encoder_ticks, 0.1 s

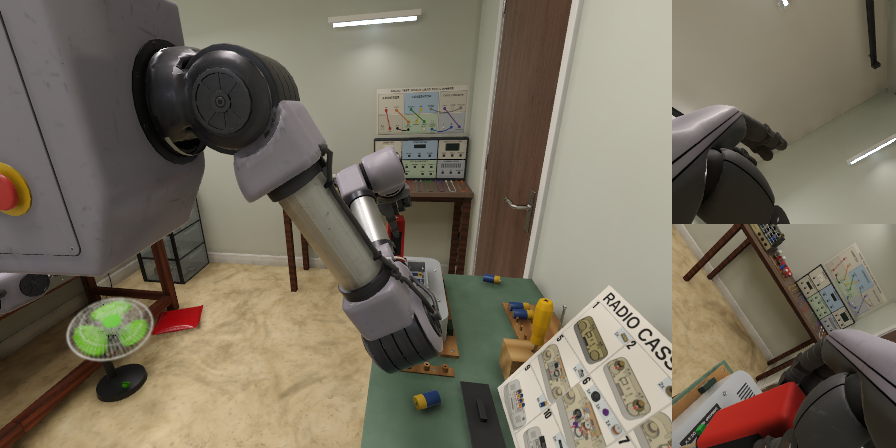R joints -1 30 129 11 -79 5, 471 -395 284, 19 -28 -94, 98 13 16, 36, tips 19 20 124, 23 71 125, 5 71 125, -12 43 56, -28 40 51. L joints -52 10 140 10 30 0, 311 269 381, 98 -14 -16, -17 -4 -98, 96, tips 15 12 123, 26 -105 124, 5 -106 125, -16 -106 122, -40 -102 103. Torso joints 587. Base. Camera -322 -375 590, 92 15 -35, 15 -99 -4
2031,2389,3518,2173,1150,2102,36,19,20,124,23,71,125,5,71,125,-12,43,56,-28,40,51,1457,2162,3641,2162,2388,2048,96,15,12,123,26,-105,124,5,-106,125,-16,-106,122,-40,-102,103,587,0,0,2048

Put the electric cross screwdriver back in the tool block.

2032,2394,3522,2177,1147,2108,21,21,65,105,22,49,119,4,51,117,-12,43,56,-28,40,51,1458,2160,3640,2159,2388,2050,96,15,12,123,26,-105,124,5,-106,125,-16,-106,122,-40,-102,103,587,0,0,2048
